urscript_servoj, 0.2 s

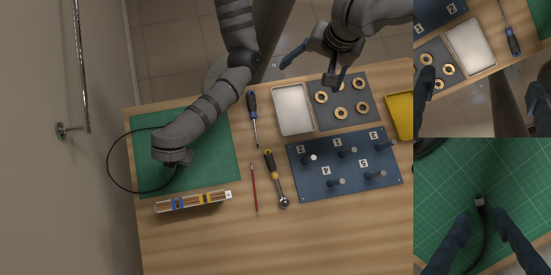R joints 52 -19 48 82 80 137 -75, 583 -349 39, 0 0 -100, 34 94 0, 30. L joints 117 19 -98 107 -96 100 -153, 416 2 299, 0 0 -100, -46 -89 0, 124. Camera 726 -259 953, -23 0 -97, 2 100 0
servoj([0.8992, -0.3258, 0.8299, 1.4360, 1.3886, 2.3965, -1.3097]) # right
rq_move(193) # right
servoj([2.0475, 0.3299, -1.7180, 1.8723, -1.6761, 1.7532, -2.6778]) # left
rq_move(0) # left

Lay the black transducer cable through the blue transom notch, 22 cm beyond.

servoj([0.8592, -0.3111, 0.8141, 1.4129, 1.4732, 2.3439, -1.2444]) # right
